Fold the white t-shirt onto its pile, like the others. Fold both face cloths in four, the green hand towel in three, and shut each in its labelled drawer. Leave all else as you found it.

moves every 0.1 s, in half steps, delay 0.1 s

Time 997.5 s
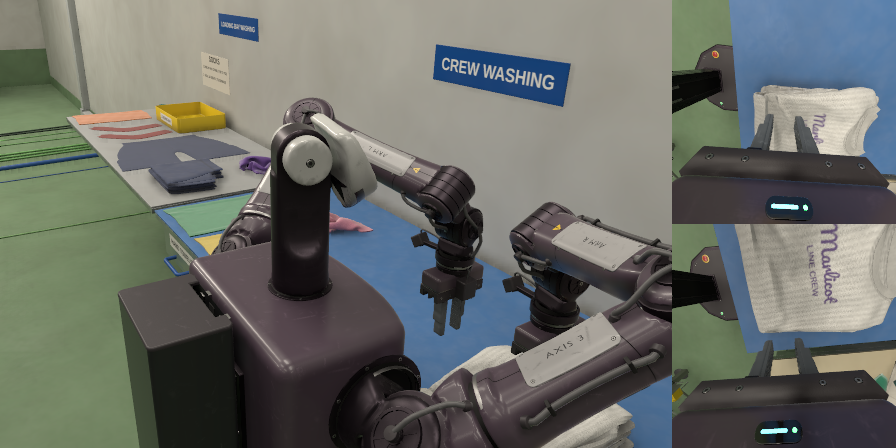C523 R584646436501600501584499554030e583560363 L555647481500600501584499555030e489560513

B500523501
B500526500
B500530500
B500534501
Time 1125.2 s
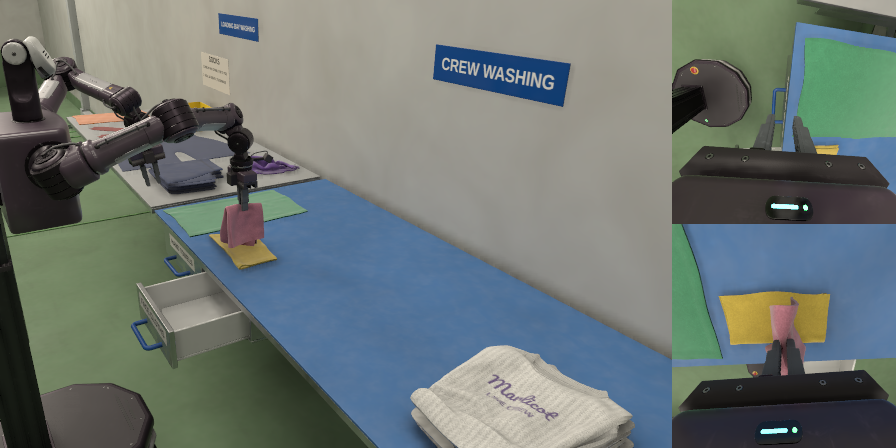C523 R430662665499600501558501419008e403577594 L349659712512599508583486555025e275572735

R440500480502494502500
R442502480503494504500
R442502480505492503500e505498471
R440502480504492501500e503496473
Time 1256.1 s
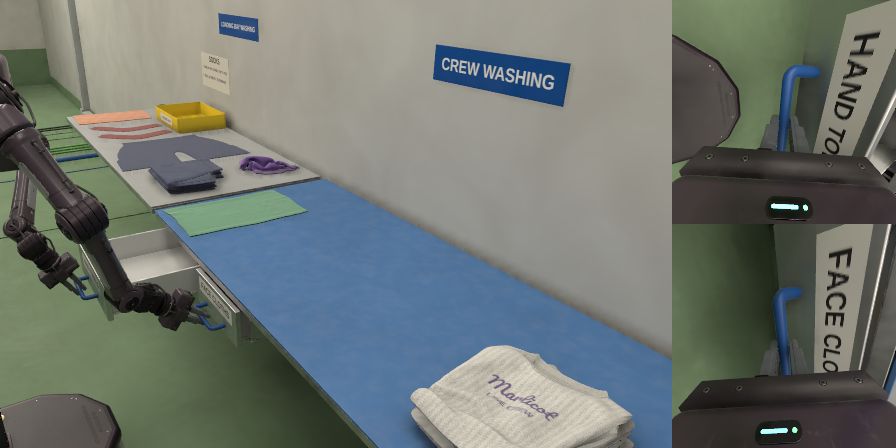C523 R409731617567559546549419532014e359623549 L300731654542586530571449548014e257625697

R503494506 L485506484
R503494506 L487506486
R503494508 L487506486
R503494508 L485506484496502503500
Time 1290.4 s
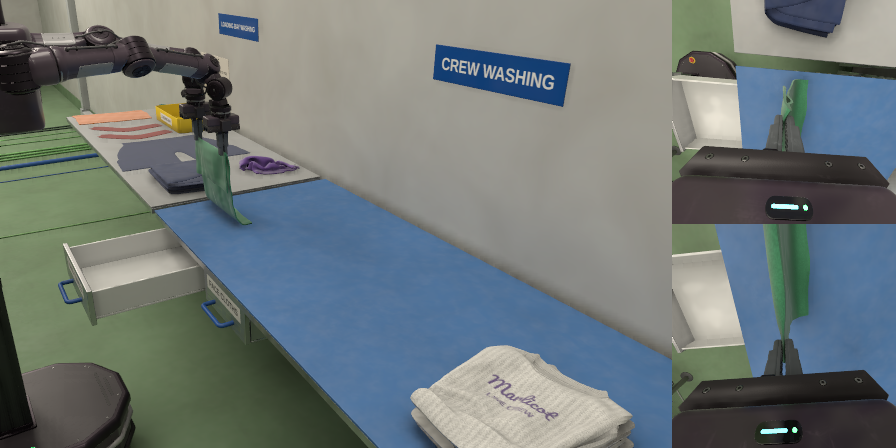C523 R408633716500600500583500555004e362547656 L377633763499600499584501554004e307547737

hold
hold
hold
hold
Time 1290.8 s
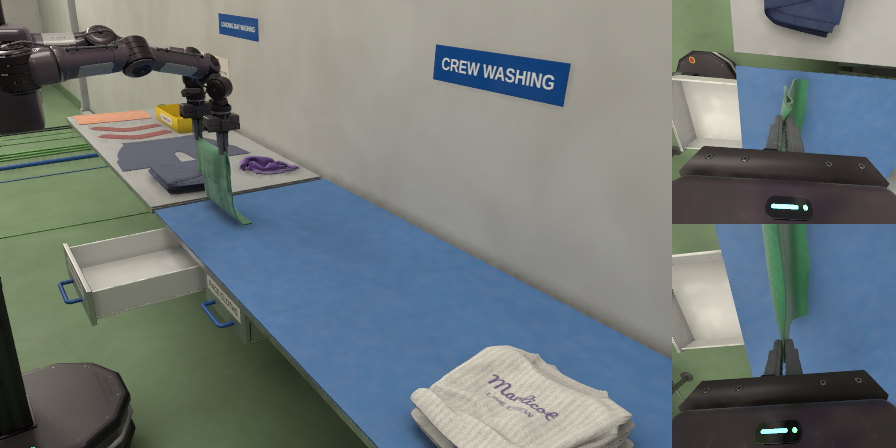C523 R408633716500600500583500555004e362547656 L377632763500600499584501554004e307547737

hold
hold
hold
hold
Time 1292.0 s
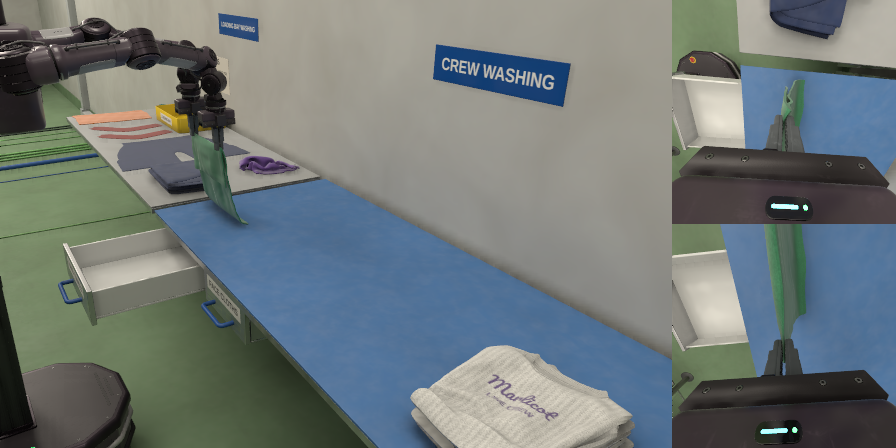C523 R405627712502600501584498555004e368540648 L374627759501600501584498555004e301541745

R469468463502500498500e519468456 L465468465502500498500e471464519
R471476461e511468459 L467478465e478470514
R468484459500500500500e511476461 L467484465500498498500e479474510
R468488457 L467488461
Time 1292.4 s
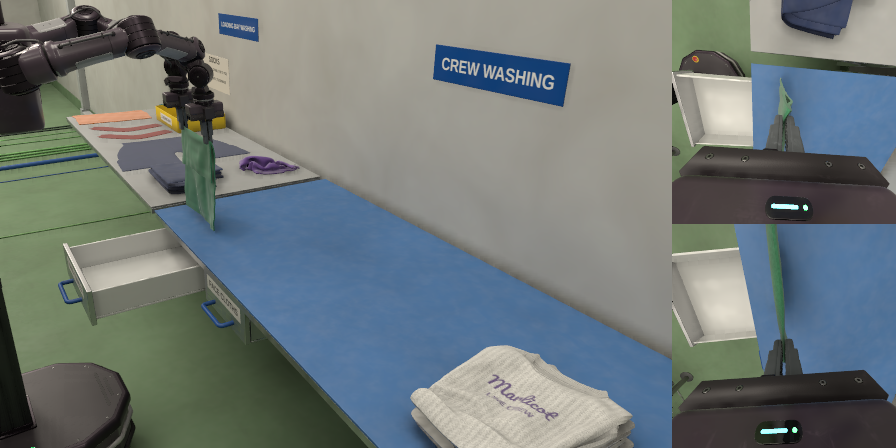C523 R397620703503600503584496555004e374531632 L366620751503600502583496555004e291530753

R467488453500500498500 L466488455502500500500
R467490451 L465490453
R469492449e507484458 L467492451e490484502
R467492449e501476461 L465492451e491476497
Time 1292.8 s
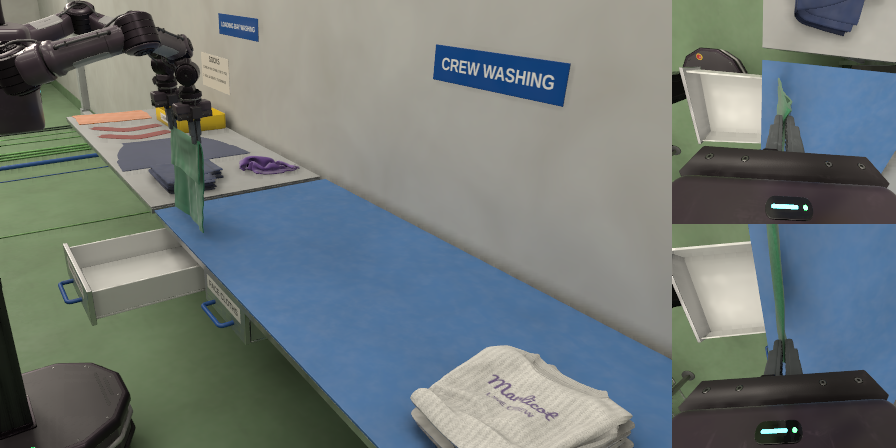C523 R390618693504600503583495555004e377527620 L359618741504600503583495555004e286527755

R465494451e501484461 L463494452e492484499
R465498451500500500500e503494461 L463498454500500500500e492494503
R463500454 L464500458
R464500456 L462500458
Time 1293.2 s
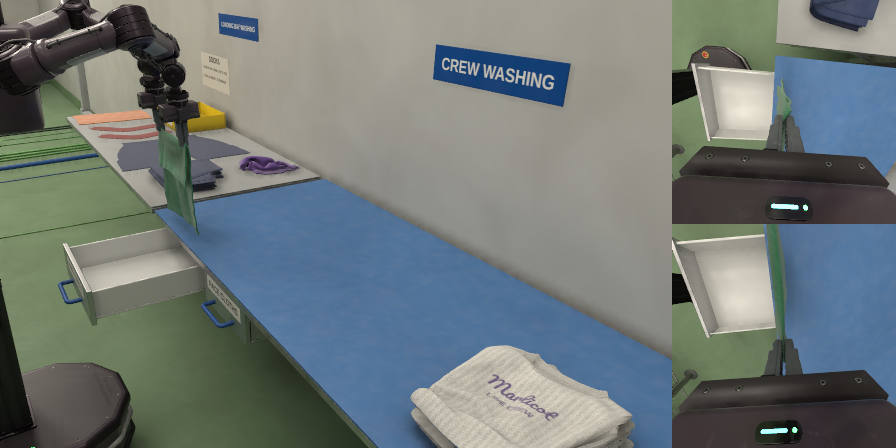C523 R383617684504600503583495555004e377525612 L352617731504600503583495555004e284525756

R464502456 L462502456
R462504456498500500500 L462504456
R460504456 L460506456
R460506456 L460506458
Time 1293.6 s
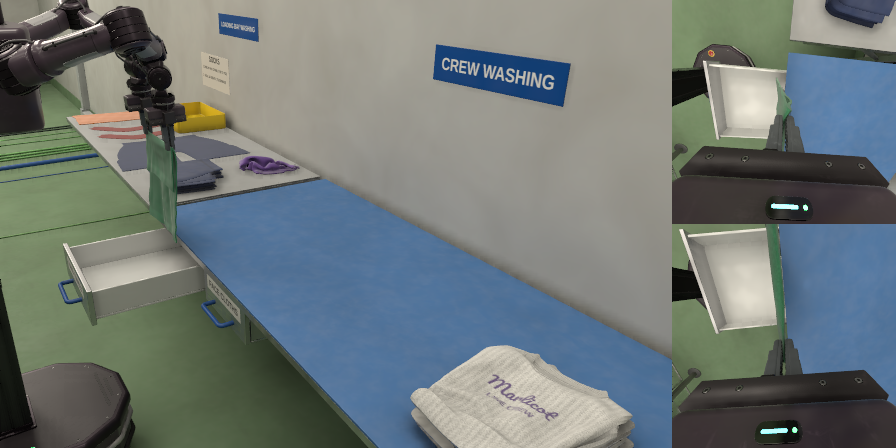C523 R374618673504600503583495555004e378526601 L343618721504600503583495555004e282525758

R460508458 L460508458e502498498
R460508460e496498478 L459510461498500502500
R459508463498500502500e497500482 L457508463e503494495
R457508465 L456510467e501484492
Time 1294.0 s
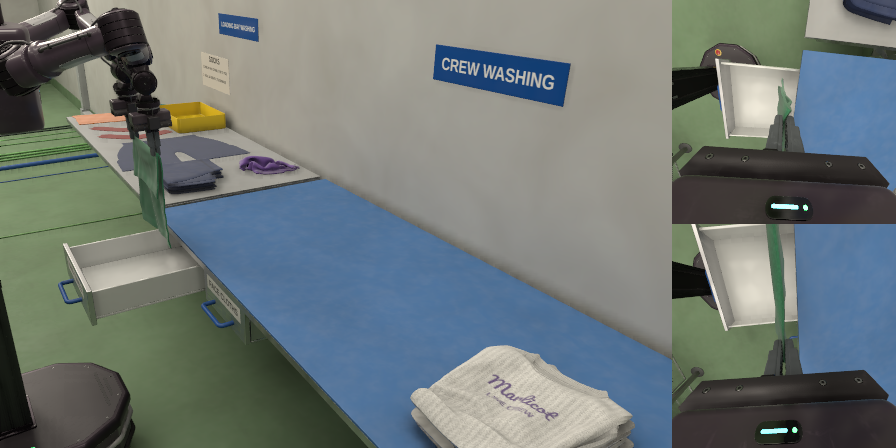C523 R366620664504600503583496555004e377526595 L334620712503600502583496555004e282524757

R456512467 L456512469e501490494
R456516467498500500500 L456514469498500502500e504504499
R454518468496500503500 L454518470
R454522470 L454522470498500502500
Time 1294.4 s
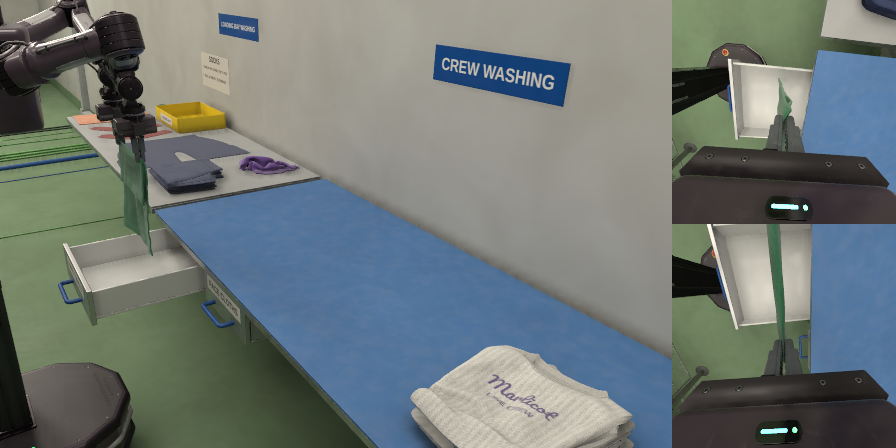C523 R357623658503600502583497555004e377528592 L326623706502600502583497555004e282523757

R456526471498500502500 L454526470
R458526471 L456528471500500502500
R458528471 L459530473498500502500
R461530474498500502500 L463530474
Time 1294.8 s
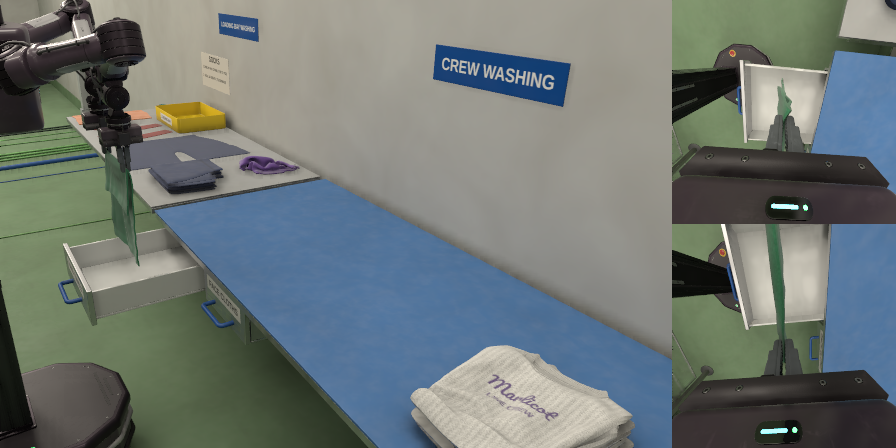C523 R348629652501600501583498555004e378531591 L317629699501600501583499555004e284527756

R466532478 L463532476
R468536479 L466536480
R468540479 L468540481
R470544481 L470544481
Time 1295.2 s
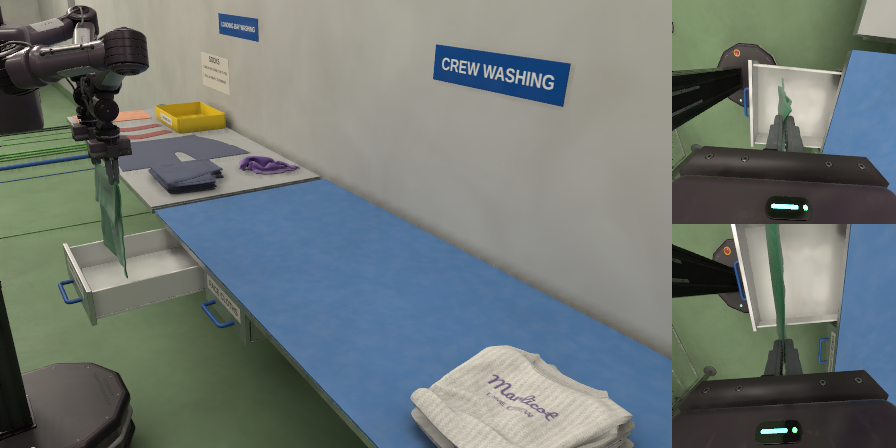C523 R340638646500600500584500555004e379536593 L309638694500600500583500555004e288533755

R473544483 L471544483
R477536486 L478536488
R484524491 L484524493
R491510495 L491512497
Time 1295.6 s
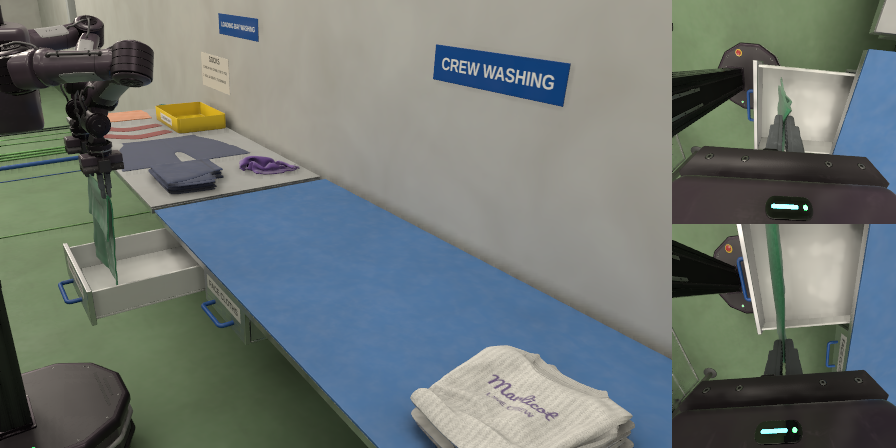C523 R335647643500600500584500555004e381543596 L304646691500600500583500555004e293540753

R496502499
hold
hold
hold
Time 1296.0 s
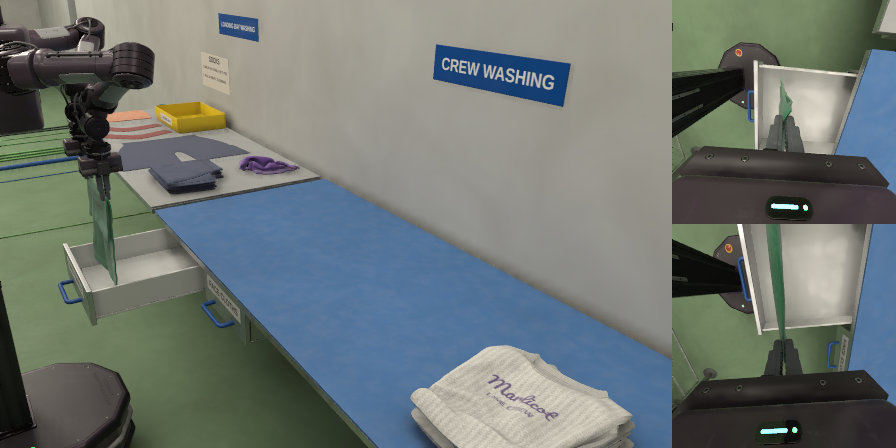C523 R335647643500600500584500555004e381545597 L304647691500600500583500555004e294542753

hold
R498498500 L498498502
R501498504 L501498504
L503500504
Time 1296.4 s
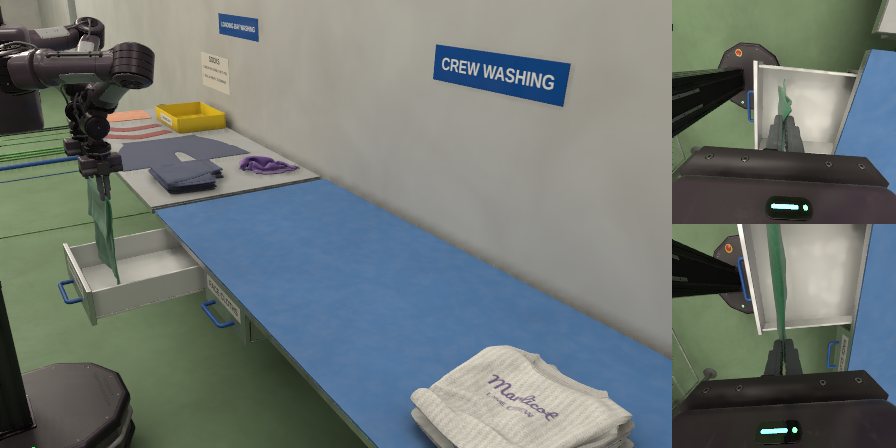C523 R335647643500600500584500555004e381545597 L304647691500600500583500555004e293542753

R498500502 L500500502
hold
hold
hold
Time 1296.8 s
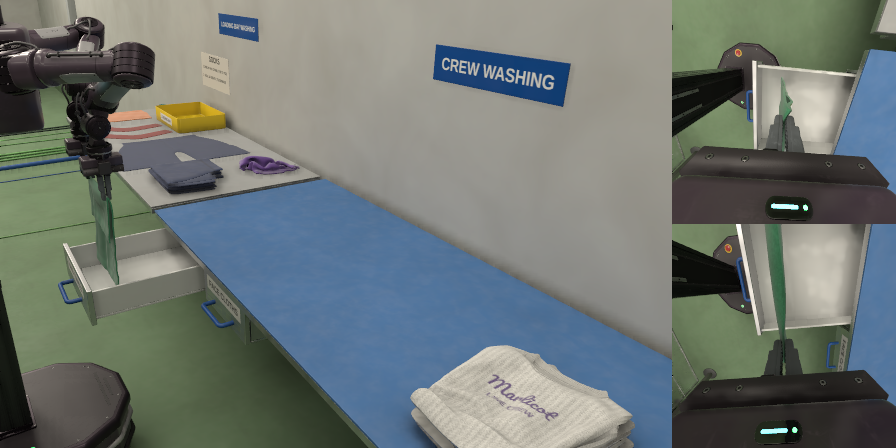C523 R335648644500600500584500555004e381545597 L305647691500600500583500555004e293542754

hold
hold
R498498500
hold
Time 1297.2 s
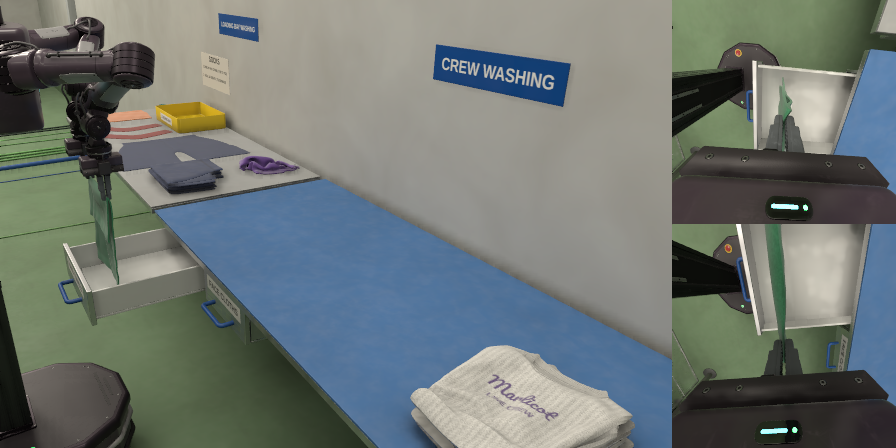C523 R335647644500600500584500555004e381545597 L305647691500600500583500555004e293542754

hold
hold
hold
hold
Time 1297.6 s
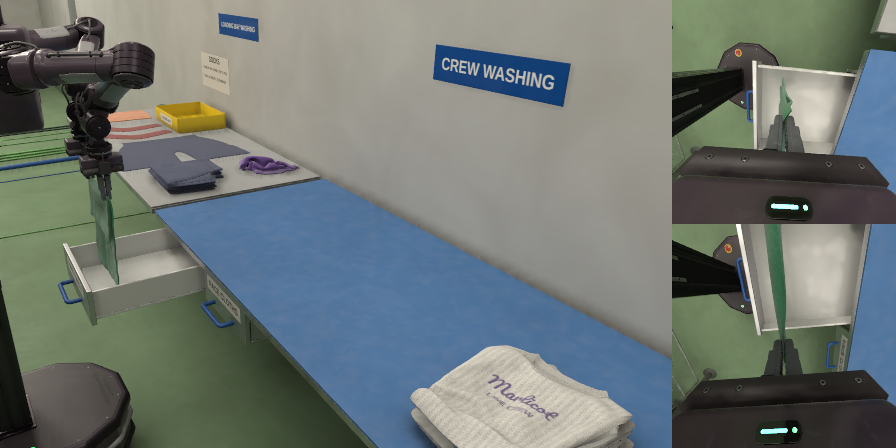C523 R335647644500600500584500555004e381545597 L305647691500600500583500555004e293542754

hold
hold
hold
hold
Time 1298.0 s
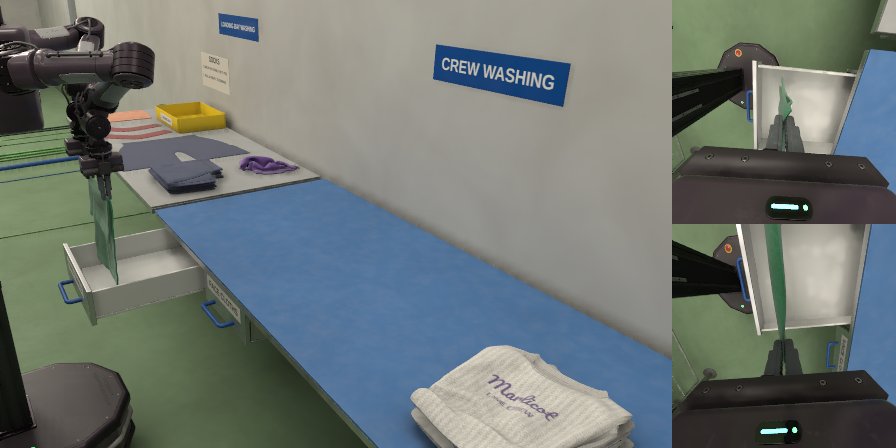C523 R335647644500600500584500555004e381545597 L305647691500600500583500555004e293542754

hold
hold
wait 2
R503510504 L500508502
R509520506e502522498 L505520507
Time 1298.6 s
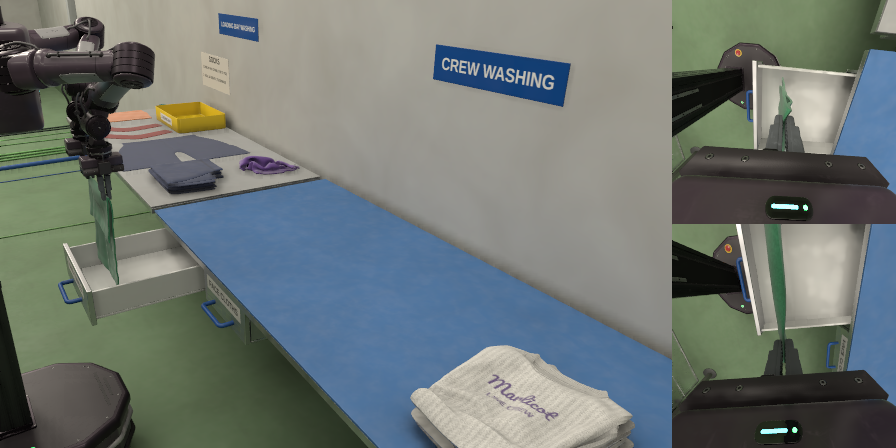C523 R336648644500600500584500555004e381545597 L305648691500600500583500555004e293542754

R516530509e503532493 L513530514
R521534515e500532498 L519536517e497512507
R523534516 L522536519e500520502
R525532518 L524532518500500500500
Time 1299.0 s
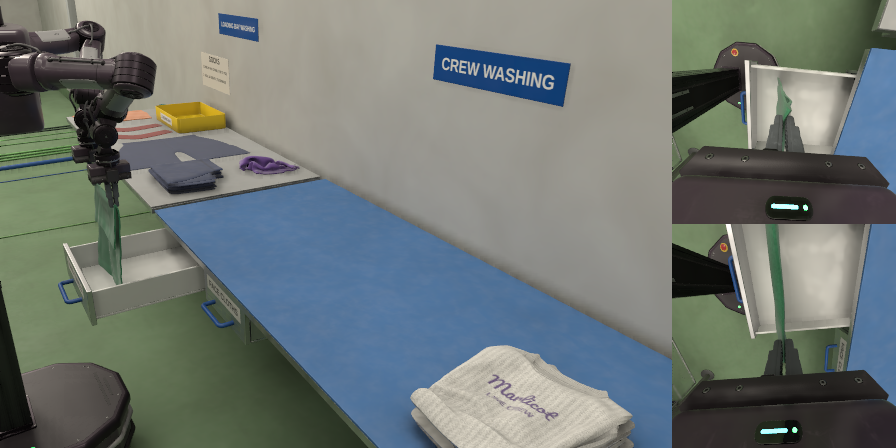C523 R340655647500600500584500555004e381550596 L309655694500600500583500555004e293545754

R528528519 L526530520
R530526521 L529528523
R532524523 L531524525
R532526521 L532524523
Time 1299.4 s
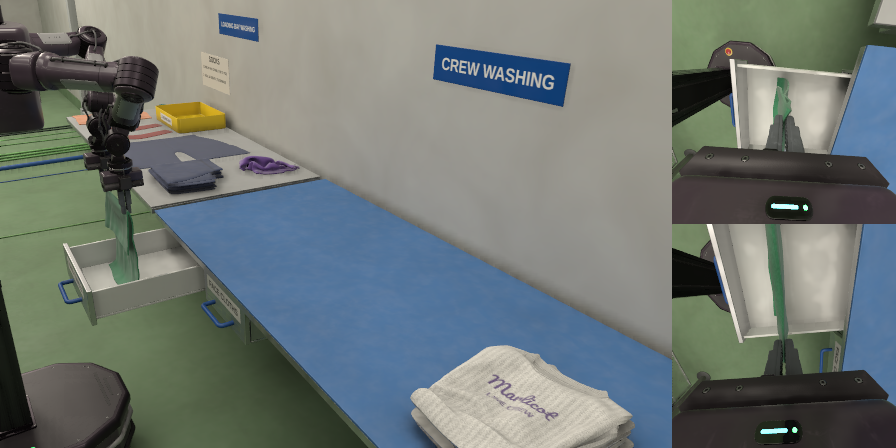C523 R347662651500600500584500555004e381553598 L315662699500600500583500555004e293549755

R532526521500500498500 L530528523
R530528521 L528530521
R528530519 L528530521502500498500
R528530519502502498500 L526530520e496536501
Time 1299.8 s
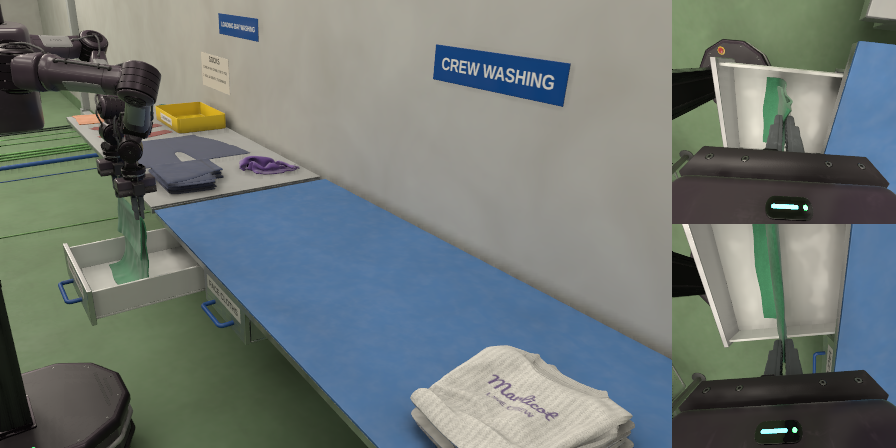C523 R355669657501600500584499555004e381557602 L324669704500600500583500555004e294553754

R527530517 L526530520502500498500
R527532517502500498500 L526532522504500497500
R527532517501500496500 L526532520
R527534517501500496500 L528534519501500496500
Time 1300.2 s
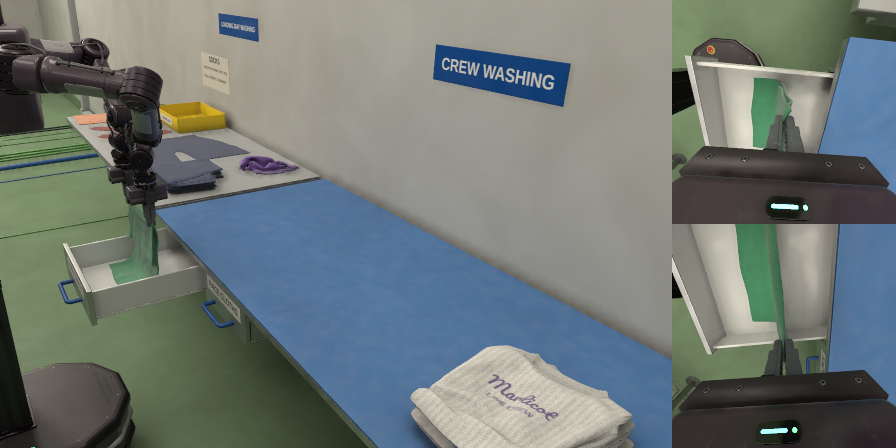C523 R361676661502600501584498555004e381560604 L329676708501600502584498555004e293559753

R530532519e496512525 L528534521501500496500e505530491
R532532521502500498500e497512527 L530532523503500495500e499536492
R534530522503500495500 L533530525
R534532522503500495500 L533532525503500495500
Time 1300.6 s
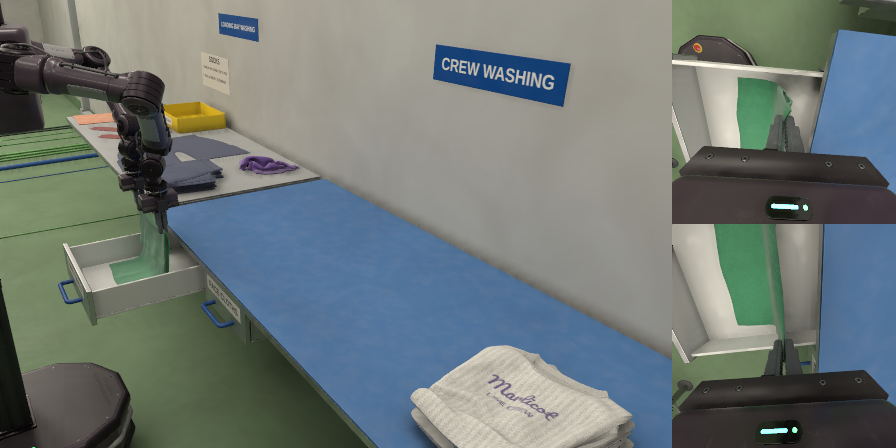C523 R369684666504600503584495555004e380564610 L338684714504600503584495555004e294566751

R532532519503500495500e493530516 L528532521503500495500
R523534514503500495500e492536510 L523534516503498495500e503532485
R514538508503500493500e489536508 L514538510505498495500e496542487
R507538503503500493500e490530510 L505538505505500493500
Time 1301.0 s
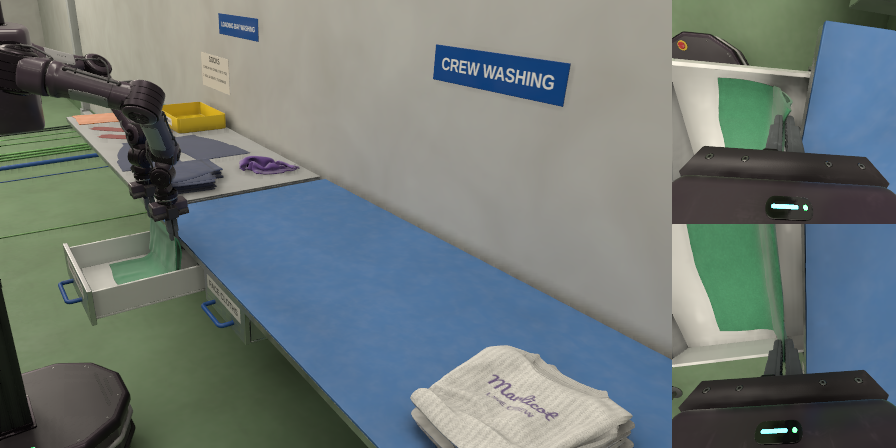C523 R375693669507600505583491555004e379571613 L343693717507600505583492555004e294573748

R502532500503500493500 L498532502
R498524498 L496524501503500495500
R497512496502502498500 L496512501
hold
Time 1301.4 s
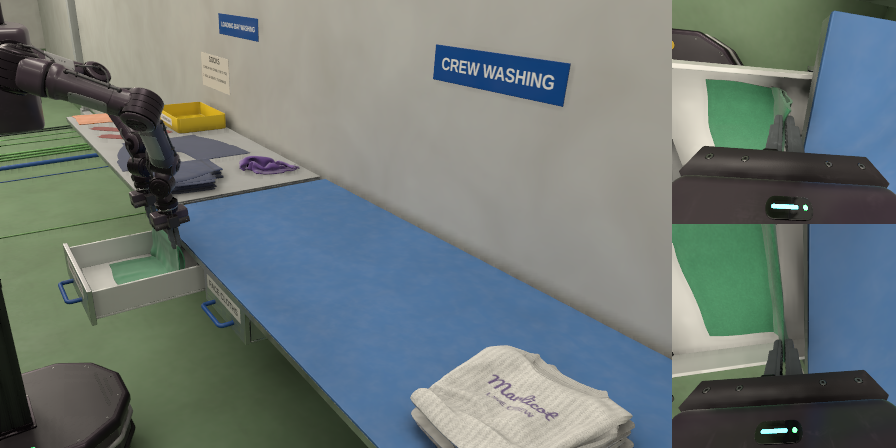C523 R375698670509599506583489555004e377574614 L343698717509599506583489555004e294577746

hold
R500498498500500498500
hold
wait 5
R491498494500500498500 L491500495504500497500
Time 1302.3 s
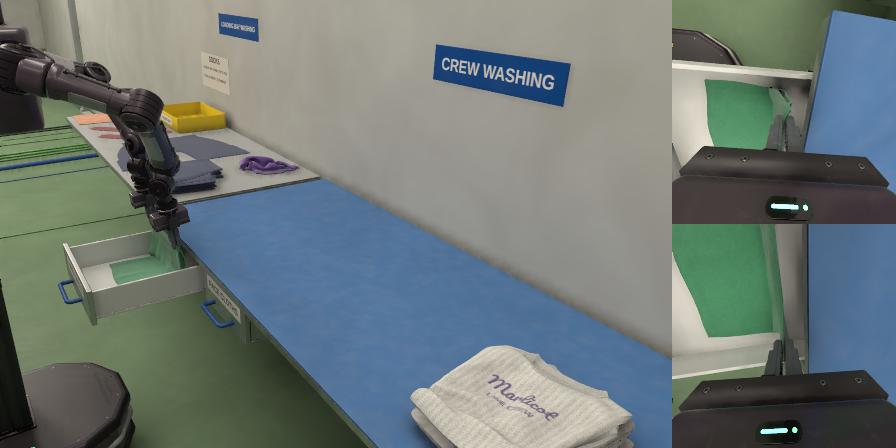C523 R375698670510599507583488554004e377575613 L344698717510599506583488555004e294577746

R483500487501500496500 L484502491
R476504482503500493500 L475504486503500495500
R472506481505500493500 L471504483505500493500
R470508479505500493500e495520472 L468508481505500493500
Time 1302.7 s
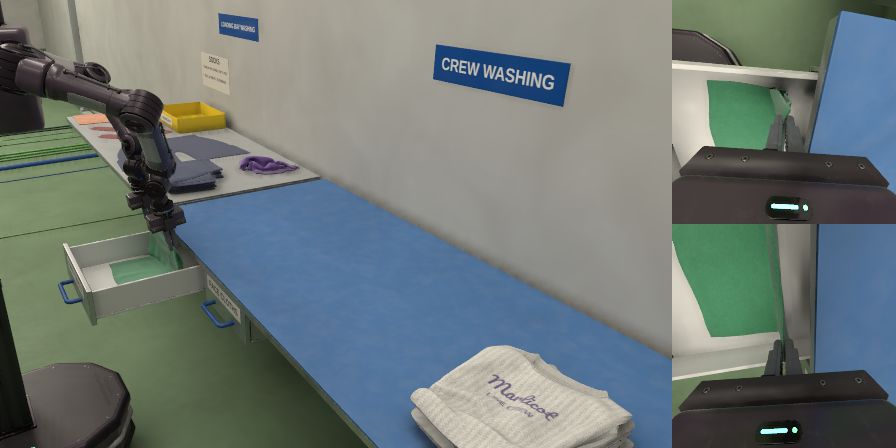C523 R373699668512599508583486554004e377575612 L341699716512599508583486554004e293578747

R470508479503500493500e493522473 L470510481505500495500e488518502
R472510481503500493500e495514485 L473510483505500495500e480524503
R473510483505500493500 L471510485505498493500
R470512481505500493500 L471510485505498493500
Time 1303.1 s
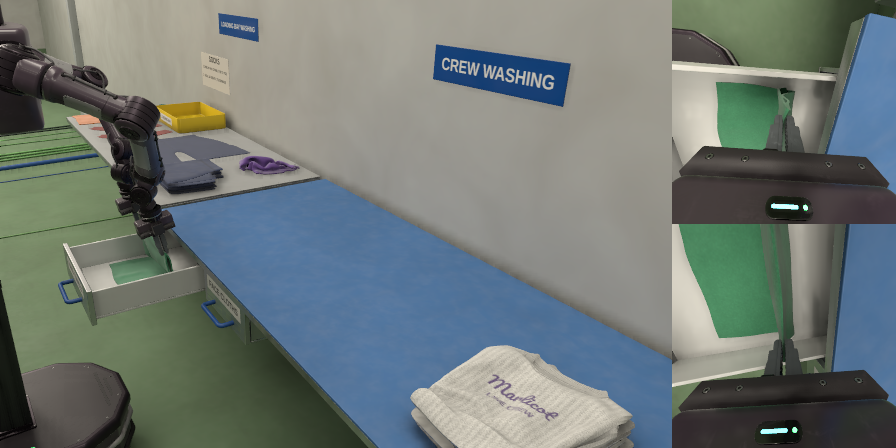C523 R366701664516598511582480554004e376579606 L335701711516598511582481554004e290582748

R472514481505500493500e491520483 L471512483505500493500
R474514480505500491500e488524476 L473514483505500493500e485524497
R475516482505500491500e488524480 L473518483507500493500e477532498
R475518482505500493500e487524482 L473518484506500491500
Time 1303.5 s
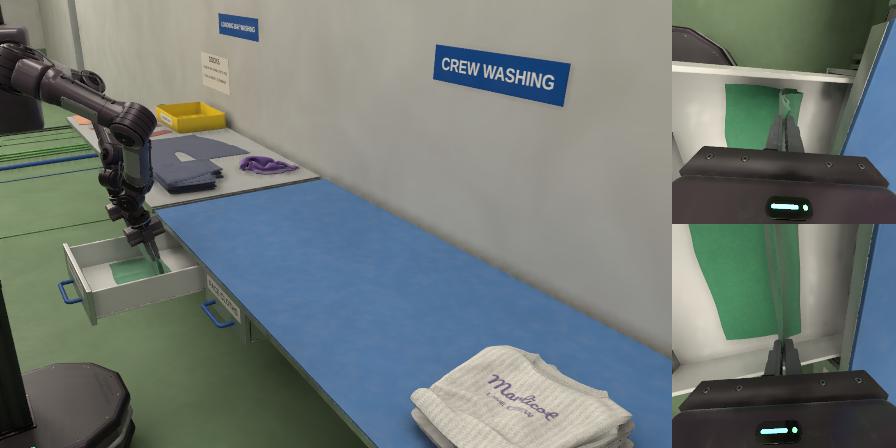C523 R360704660521597514581475553004e374583602 L329704708520597514581475553004e287586748

R475518482505500493500e486524480 L473518484505500491500
R475518482505500491500e487522486 L475518484505500493500
R475520482505500493500e486524488 L475520484505500495500e486526490
R477522484505500493500e483524487 L475522486505500495500e478530492
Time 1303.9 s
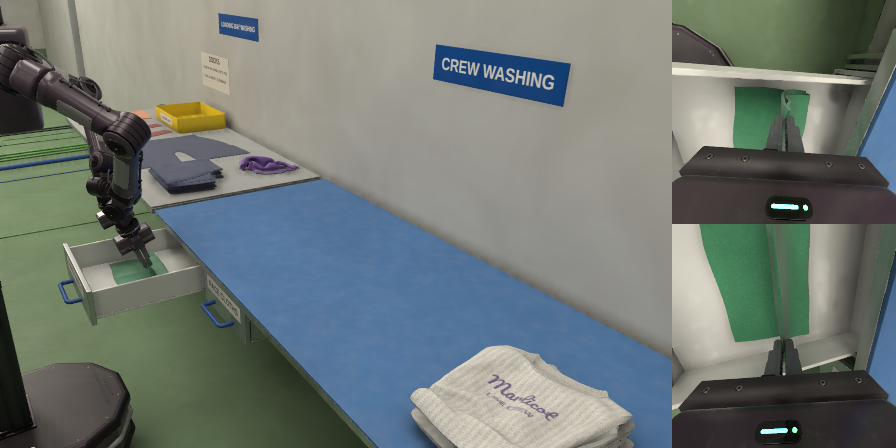C523 R354709656527595518579468552004e371589598 L323709703526595518579468552004e283592746

R479522485505500493500e484524493 L476524488505500493500e486524488
R479524485503500493500e483524495 L476524488505500493500e493520485
R479526485503500493500e481526493 L478524488503500493500e489522486
R479526485505500493500e478528490 L480526489503500495500e485526486
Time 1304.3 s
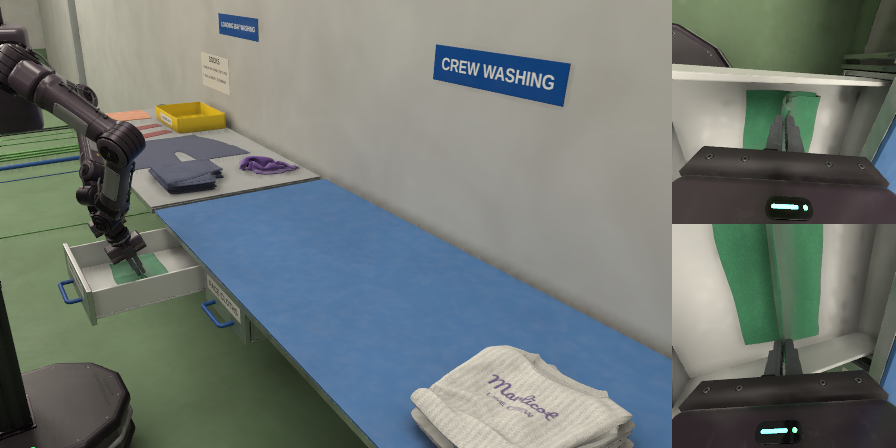C523 R350714653530593520578464551004e368593596 L318714701530593521578464551004e281596744

R481526487505500493500e476528492 L480528489505500495500e489524482
R483528487503500493500e478526500 L482528489505500493500e490524479
R484528489503500495500e478526502 L482528491e487524482
R486522492503500495500e481522497 L484522493503500495500e485522486
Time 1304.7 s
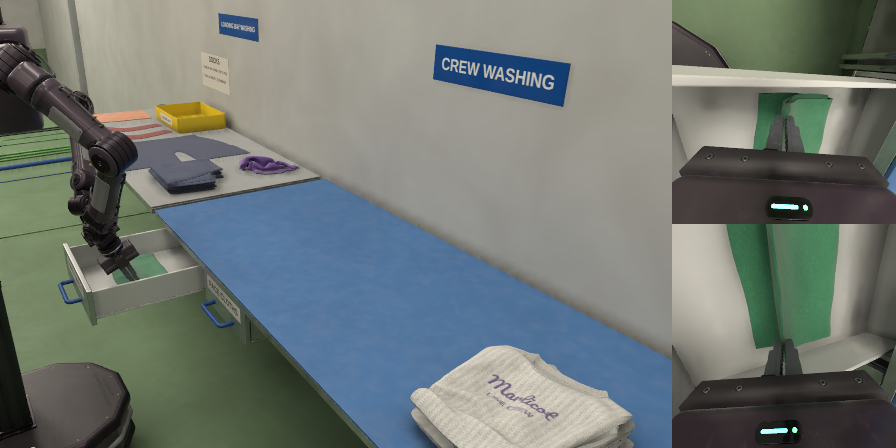C523 R346720650534592522576460550004e363599595 L314720698533591523577460550004e278602740

R493514493e485516497 L491514495e490516490
R495506497e491508497 L496508499e495506495
R500502498 L498502500
hold
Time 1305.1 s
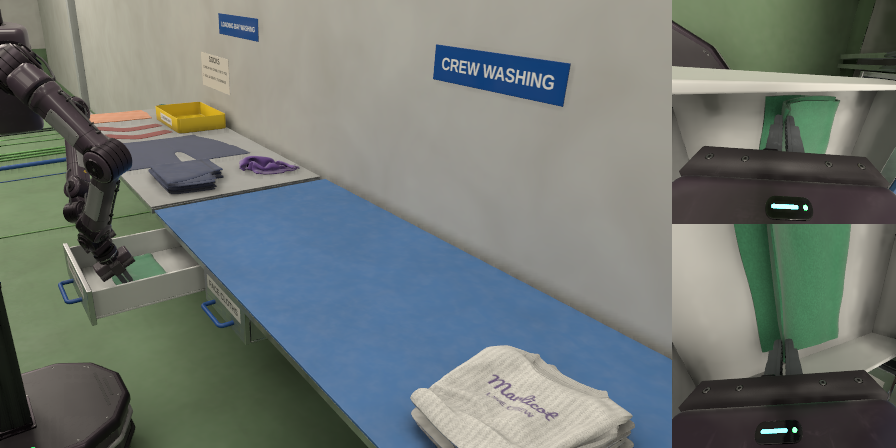C523 R344724649535591524576458550004e360603594 L312724697535591524576458550004e276605738

hold
R498498500502500498522 L498498502502500500522
hold
hold
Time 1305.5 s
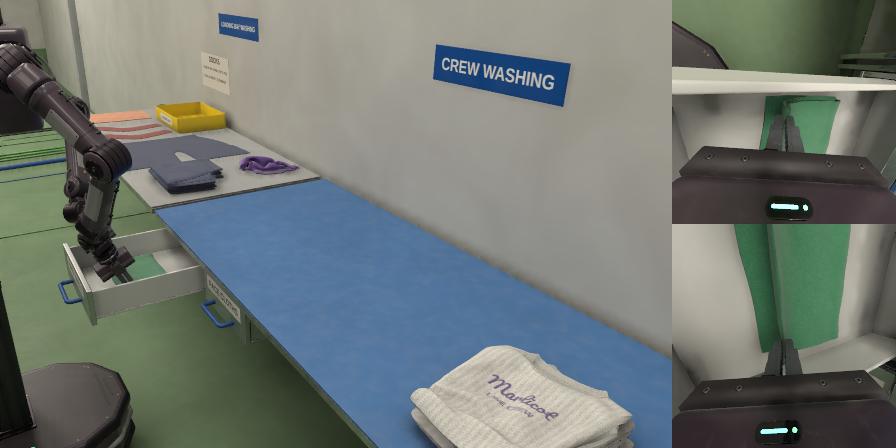C523 R344724649535590524575457550004e360603594 L312724697534591524576458549004e276605738

hold
hold
R498498500500500500500
hold
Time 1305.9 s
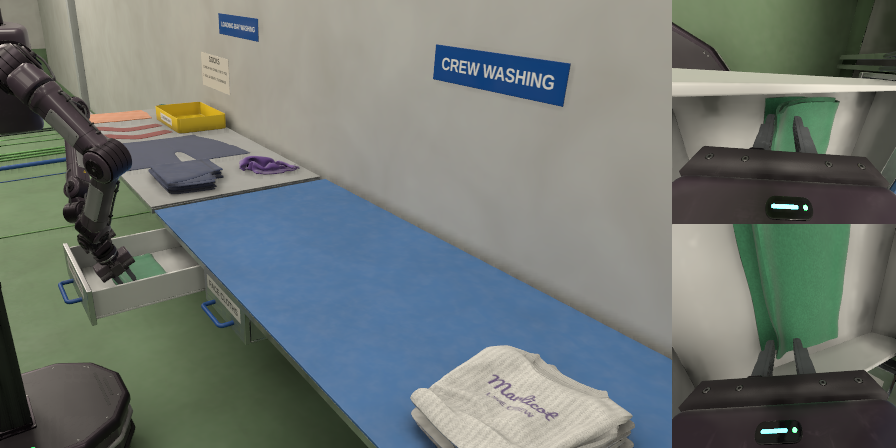C523 R344724649536590524575457550026e360603594 L312724697535590525576457549026e276605738

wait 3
R496498501 L498498500
R491488497498500502500 L493488497498500500500
R487478494497500505500 L489478494496500503500
R482466491495500507500 L482466489495500507500
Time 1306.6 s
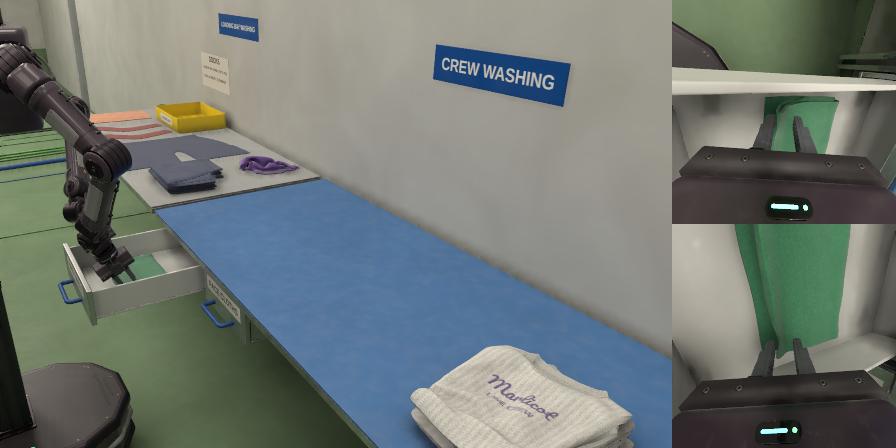C523 R343723648535591524576458550026e360602594 L312723697534591524576458549026e276605739

R478456488493500507500 L478458488494500509500
R479452487494500509500 L479454487494500509500
R479452487494500511500 L481452487494500509500
R486452492492500510500 L486450490492500510500
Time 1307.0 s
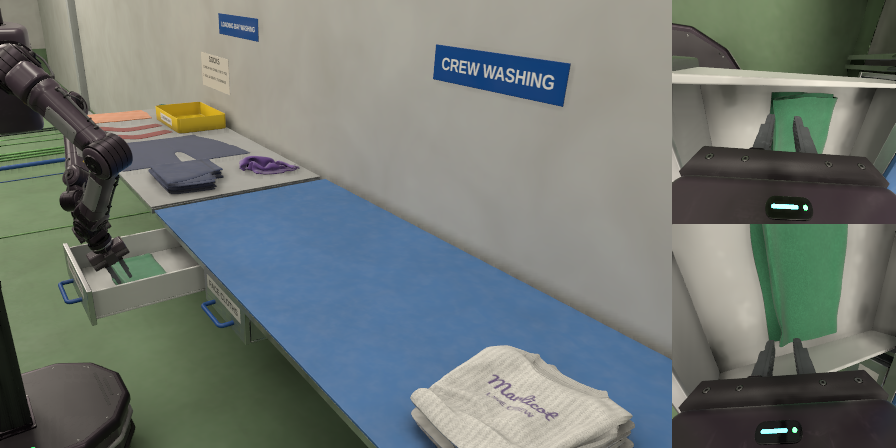C523 R339714646529594520578465552026e363597588 L308714694529594520578465551026e271602745

R491452495492500510500 L491450495492500512500e476490523
R493450497492502512500 L493452497492500512500
R496448499492502512500e506480479 L495450497492500512500
R495448497492500510500e506482487 L495448497494500511500
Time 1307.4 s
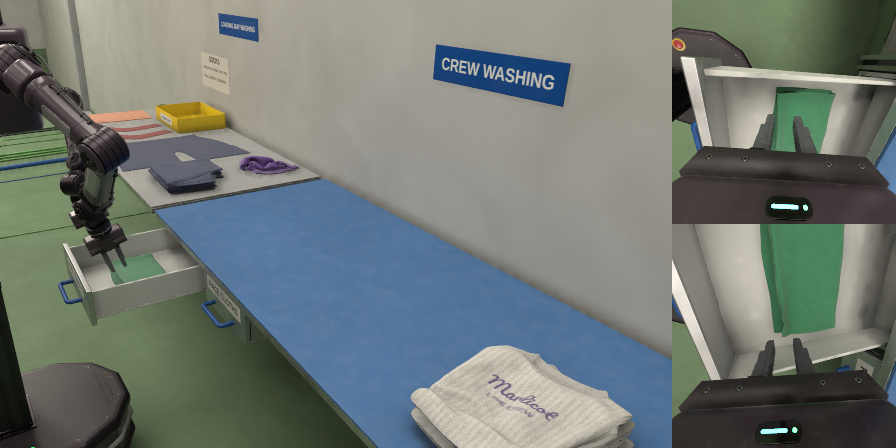C523 R337703645521597514581475553026e364592580 L306703693521597514581475553026e265600750

R496450499494500509500 L496450499494500509500
R496462499494500509500 L496462499495500507500
R497474496495500505500 L496474501497498507500
R498486498 L498486500
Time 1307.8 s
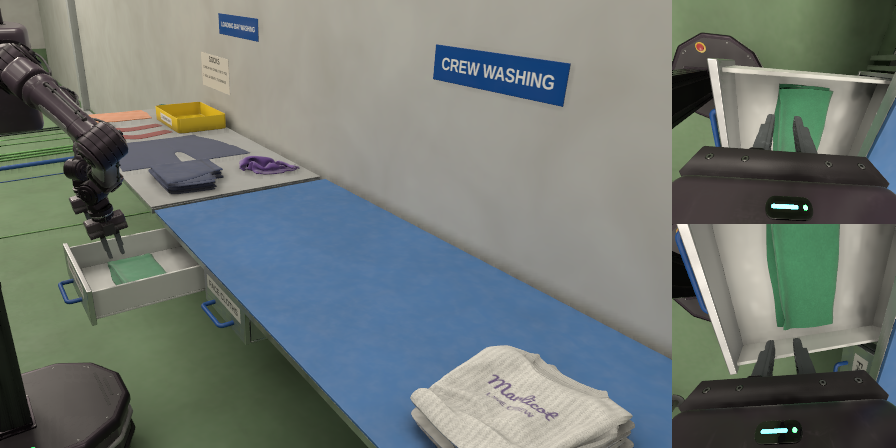C523 R337692645513599509583484554026e365589577 L305692692513599509583484554026e262599752

L500496498
hold
hold
R483500493500500500512 L491492508500500500540
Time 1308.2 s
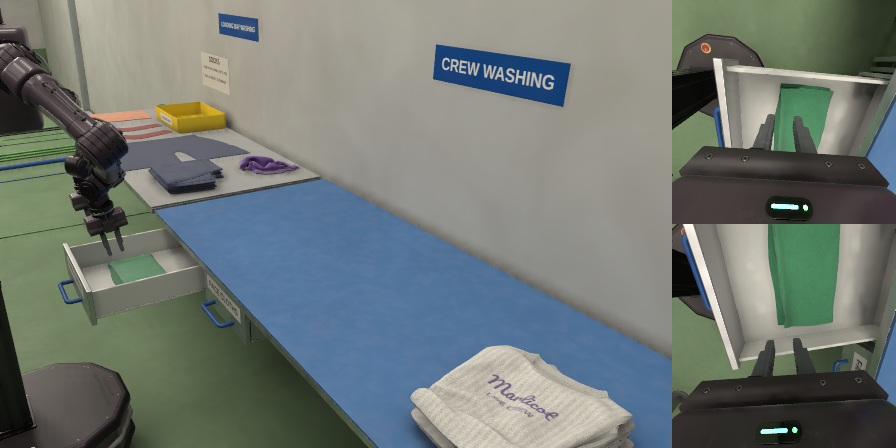C523 R337691644513599508583485554026e365589577 L305691692512599509582485555026e262600752

R463500484502500498500 L485484517500500500540
R446500479503500495500 L480478526500498500540
R435500477505500493500 L477474532498496500540
R433500477505498493500 L476472535498496498540
